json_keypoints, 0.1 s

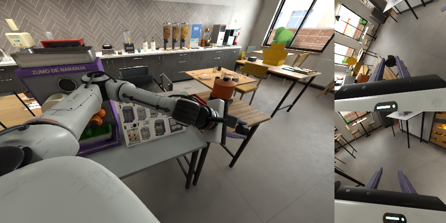R 405 -373 69, 69 -49 -53, -72 -55 -43, 56. L 541 43 320, 72 -52 -47, -67 -33 -67, 39. Base. Head 40 36. Camera 138 56 621, 62 52 -59, 64 -77 0
{"right": {"points": [322.0, -313.2, 132.4, 432.2, -351.5, 85.1, 377.2, -393.5, 52.6]}, "left": {"points": [455.0, 104.4, 376.1, 521.4, 33.0, 300.3, 560.7, 52.1, 339.4]}, "base": [0.0, 0.0, 0.000], "head": [0.698, 0.629]}

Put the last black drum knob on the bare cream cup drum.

{"right": {"points": [321.6, -313.3, 133.0, 432.0, -351.5, 85.9, 377.0, -393.5, 53.2]}, "left": {"points": [453.0, 104.1, 376.7, 523.1, 34.8, 304.0, 555.8, 50.9, 336.6]}, "base": [-52.2, -2.2, 0.096]}
